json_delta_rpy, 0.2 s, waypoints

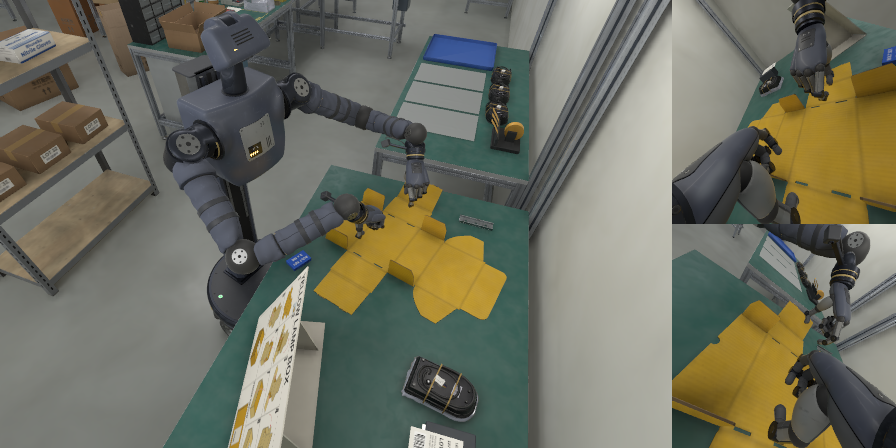R 511 64 885, 9 4 -99, 9 99 5, 18, tips 17 24 107, 17 69 107, 6 43 74, -10 41 66, -21 39 59. L 549 256 908, 5 -9 -99, -62 77 -10, 38, tips 15 -11 114, 15 -84 116, 6 -44 74, -10 -40 66, -21 -39 60. Base. Camera 911 -683 1797, -40 56 -72, 80 60 2

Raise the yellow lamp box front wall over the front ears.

{"right": {"position": {"x": -39.1, "y": -20.2, "z": 20.9}, "rotation": {"roll": -1.4, "pitch": -2.3, "yaw": 2.0}, "grip": 0.16, "thumb": {"thumb_x": 0.0, "thumb_y": 1.0, "thumb_z": -1.0}, "index": {"index_x": 0.0, "index_y": 0.0, "index_z": 1.0}, "middle": {"middle_x": 0.0, "middle_y": 0.7, "middle_z": -0.2}, "ring": {"ring_x": 0.0, "ring_y": 0.0, "ring_z": 1.0}, "little": {"little_x": 0.0, "little_y": 1.0, "little_z": 0.0}}, "left": {"position": {"x": 1.7, "y": -39.9, "z": -12.2}, "rotation": {"roll": 1.8, "pitch": 1.2, "yaw": 8.0}, "grip": 0.47, "thumb": {"thumb_x": 0.0, "thumb_y": 5.0, "thumb_z": 6.0}, "index": {"index_x": 0.0, "index_y": -3.0, "index_z": 5.0}, "middle": {"middle_x": 0.0, "middle_y": 0.0, "middle_z": 0.1}, "ring": {"ring_x": 0.1, "ring_y": 0.0, "ring_z": -0.3}, "little": {"little_x": 0.3, "little_y": -0.1, "little_z": 0.4}}}
